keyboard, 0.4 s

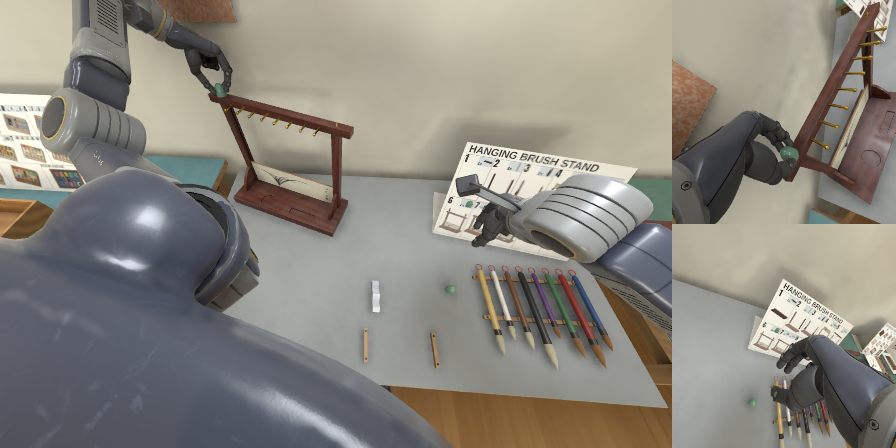R 293 394 228, -1 100 0, 55 1 83, 28, tips 15 25 125, 24 68 126, 6 68 126, -10 40 66, -22 39 60. L -310 304 623, 0 100 0, -83 0 -56, 16, tips 17 -31 124, 25 -62 125, 6 -62 125, -10 -43 56, -22 -42 51. Base. Head 34 57. Camera 675, 0 84 54, 100 0 0

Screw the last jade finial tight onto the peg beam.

L> f1 e1 z4 thumb 4 33 13 index 4 -19 6 middle 0 -17 7
